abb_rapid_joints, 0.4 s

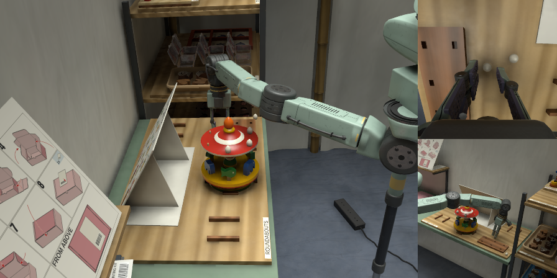R joints 44 97 101 40 81 97 26, 549 -587 61, 6 16 -98, 94 -33 0, 32. Torso joints 608. Base. Camera 933 808 916, -20 -83 -53, -96 27 -6
MoveAbsJ [44.1,97.2,101.1,40.2,81.3,97.4,26.4], vmax, fine, tool0;
g_MoveTo 32.0;
Set_torso [608.3];
Set_base [0.0,0.0,0.0];

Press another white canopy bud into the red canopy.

MoveAbsJ [42.9,95.6,101.6,42.2,81.8,95.6,25.1], vmax, fine, tool0;
